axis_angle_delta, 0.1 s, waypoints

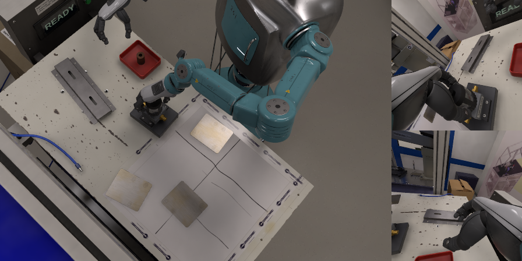R 529 -126 177, 9 46 -88, 98 -19 0, 56, tips 15 12 125, 21 82 126, 4 82 125. L 514 107 114, 0 0 -100, -98 21 0, 61, tips 15 -9 124, 21 -85 126, 4 -85 125. Base. Camera 732 593 1324, -23 -27 -94, -88 48 8

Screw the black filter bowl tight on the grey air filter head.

right position: 0.0 0.0 0.0; thumb: 0.0 -0.1 0.0; index: 0.0 0.0 0.0; middle: 0.0 0.0 0.0
left position: 0.2 -0.1 0.0; rotation: -0.01 0.00 1.00 36.9; thumb: 0.0 0.0 0.0; index: 0.1 0.0 0.0
base: 0.0 0.0 0.0
